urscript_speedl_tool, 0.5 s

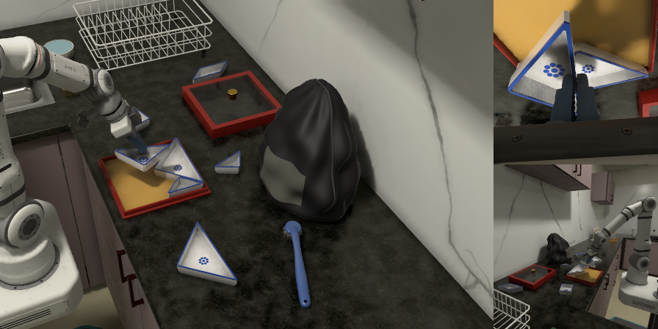R -245 1047 1259, 41 91 8, -19 0 98, 3. Base. Camera 1166, 2 66 75, 100 -3 0

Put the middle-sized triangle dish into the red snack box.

speedl(in_tool([0.053, -0.115, 0.052, 0.36, 0.00, 0.80]), a=5)
rq_move(255)
set_base([0.000, 0.000, 0.000])
